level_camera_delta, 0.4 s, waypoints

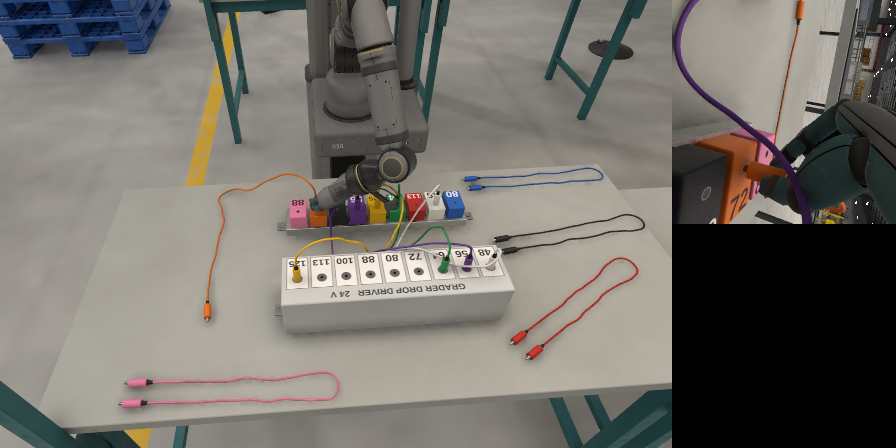R -46 665 707, -40 70 59, -83 0 -56, 1, tips 12 31 104, 13 50 105, 5 38 52. Base. Camera 748, -1 72 69, 100 1 0

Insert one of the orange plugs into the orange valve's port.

R500508502500500500499t505530484i507469482m500500500
